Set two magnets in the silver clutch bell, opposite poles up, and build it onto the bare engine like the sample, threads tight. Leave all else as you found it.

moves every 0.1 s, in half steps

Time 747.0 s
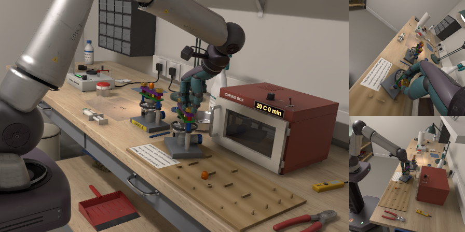C518 R518581498500600500448500585016t515531624i524562626m506562625r490540564l479539557e465495436

R500498497500530500500i498489496r500500497l501501498
R500498497500550500500t502519494i498487496m499491496r500500497l501501498
R500498497500564500500i498488496r500500497l500500498
R500498497500574500500t504521493i498488496r500500497l500500498
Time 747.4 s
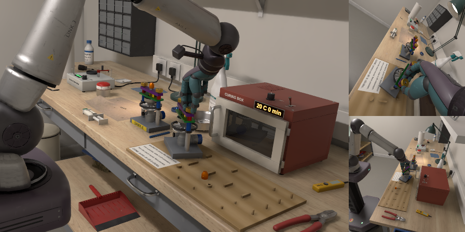C518 R518581498499600500463500593016t514531624i524561626m506562625r490540560l479540555e461493434

R500498497500576500500m500491496l500500498
R500498497500578500500i497487496m500490496r499501498l500501498
R498498496501578499500t504522492i497487495
R498498496501576499500
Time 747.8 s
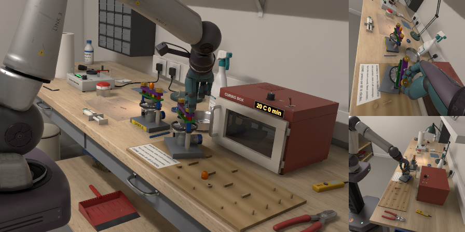C518 R518581498499600500510500600016t514531624i524561626m506561625r490541557l479541552e452489431

R498498496501572499500t505522492r500501499l500501499
R500498497500566500500
R499498499500560500500i497486495r500501499
R499498499500552500500r500502499
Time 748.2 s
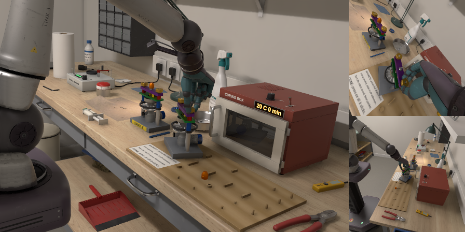C518 R518581498499600500542500591015t514531624i525561626m506561625r490542557l478542551e444487429

R499498499501542499500
R499498499501528499500
hold
hold
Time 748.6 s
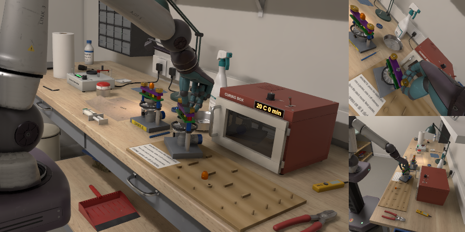C518 R518581498500600501562499579015t514531624i524561626m506561625r490543556l478542551e441486429

hold
hold
hold
R500498497500508500500
R500498497499518501500
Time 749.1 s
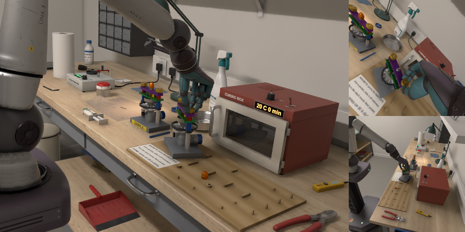C518 R518581498500600501563499578015t514531624i524561626m506561625r490543556l478542551e441486429

R500498497499528501500
R499498499500536500500t506523492
R499498499500540500500
R499498499500540500500e467502529
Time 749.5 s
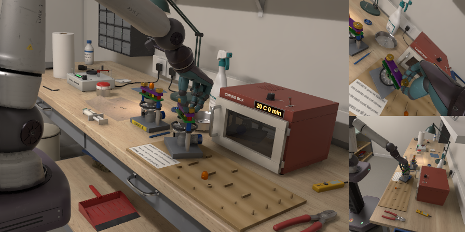C518 R518581498499600500575500566016t514531624i524561626m506561625r490543556l478542551e437486431

R499498499500538500500
R499498499499532499500
R499498499500522497500
hold
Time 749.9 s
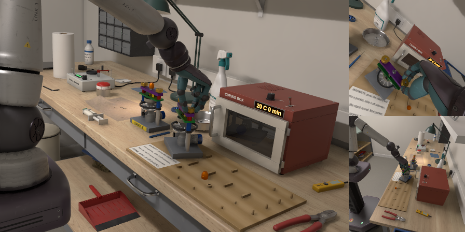C518 R518581498500600500585500552016t514531624i524561626m506561625r490543556l478542551e433487436

hold
R500498497
hold
hold
R500498497501508501500
